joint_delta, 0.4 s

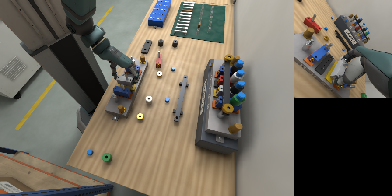R joints -12 76 135 -69 -18, 358 68 81, 9 -17 -98, 90 44 0, 62, tips 15 8 125, 21 85 125, 4 85 125. Torso joints 884. Base. Camera 679 -115 524, -37 34 -86, 73 68 -5

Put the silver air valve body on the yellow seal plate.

R504513485508503485t500513499i500492500m500495499 B500500500
